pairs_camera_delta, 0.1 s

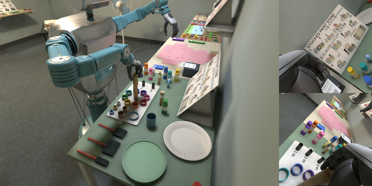R -30 -94 912, 2 80 60, 61 -48 62, 35, tips 15 23 124, 22 73 126, 4 73 126. L 214 -415 1111, 1 80 61, -72 -42 56, 43, tips 15 -18 124, 21 -76 126, 4 -77 125. Base. Camera 1419, -1 -79 -61

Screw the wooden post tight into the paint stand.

R: position x=+2 y=+0 z=+0 rotation rx=+0.0 ry=-17.4 rz=-13.5 grip=+1 thumb thumb_x=+0 thumb_y=-1 thumb_z=+0 index index_x=+0 index_y=+0 index_z=+0 middle middle_x=+0 middle_y=+0 middle_z=+0 | L: position x=+0 y=+0 z=+0 thumb thumb_x=+0 thumb_y=+0 thumb_z=+0 index index_x=+0 index_y=+0 index_z=+0 middle middle_x=+0 middle_y=+0 middle_z=+0
